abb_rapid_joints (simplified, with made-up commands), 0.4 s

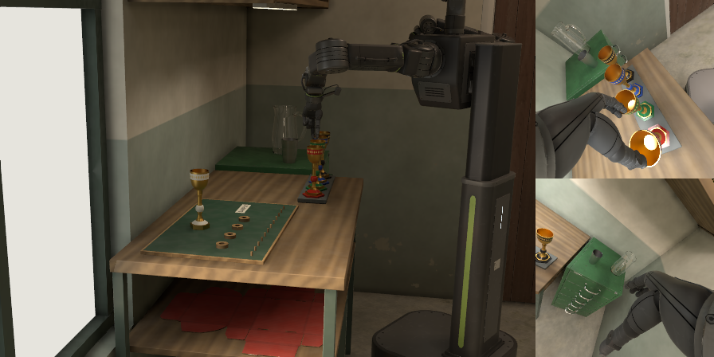R joints 147 88 -128 122 -91 70 -159, 441 -339 1185, 0 0 -100, 97 26 0, 81, tips 13 -10 103, 18 89 104, 3 90 105, -11 90 102, -24 88 86. L joints 103 71 -119 121 84 -58 3, 408 271 991, -24 26 -94, -64 68 35, 70, tips 13 2 105, 20 -81 105, 6 -81 106, -9 -34 55, -18 -33 49. Torso joints 800. Base. Camera -1011 2184 1394, 63 -74 -23, -76 -65 1
T_ROB_R: MoveAbsJ [147.0,87.6,-127.8,122.2,-90.7,70.3,-158.9], v10, fine, tool0;
T_ROB_R: g_MoveTo 80.6;
T_ROB_R: Set_thumb [12.6,-10.4,103.3];
T_ROB_R: Set_index [17.7,89.0,104.3];
T_ROB_R: Set_middle [3.3,89.6,105.3];
T_ROB_R: Set_ring [-10.5,89.9,102.2];
T_ROB_R: Set_little [-23.7,87.8,85.8];
T_ROB_L: MoveAbsJ [103.3,71.4,-119.0,121.2,83.9,-57.5,2.9], v10, fine, tool0;
T_ROB_L: g_MoveTo 70.2;
T_ROB_L: Set_thumb [12.7,2.2,104.5];
T_ROB_L: Set_index [20.0,-80.6,105.2];
T_ROB_L: Set_middle [5.6,-80.6,105.6];
T_ROB_L: Set_ring [-8.6,-33.9,55.5];
T_ROB_L: Set_little [-18.0,-32.7,49.4];
Set_torso [800.2];
Set_base [0.0,0.0,0.0];

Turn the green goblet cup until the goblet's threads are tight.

T_ROB_R: MoveAbsJ [147.3,87.4,-127.5,122.0,-90.3,70.6,-158.9], v10, fine, tool0;
T_ROB_R: Set_thumb [12.5,-10.3,103.3];
T_ROB_L: MoveAbsJ [102.0,60.5,-117.8,123.2,67.9,-69.0,81.4], v150, fine, tool0;
T_ROB_L: g_MoveTo 70.5;
T_ROB_L: Set_thumb [12.6,2.1,104.6];
T_ROB_L: Set_middle [5.7,-80.3,105.6];
T_ROB_L: Set_ring [-8.6,-33.9,55.6];
T_ROB_L: Set_little [-17.4,-33.0,49.0];
Set_torso [796.9];
Set_base [-0.1,0.1,0.0];
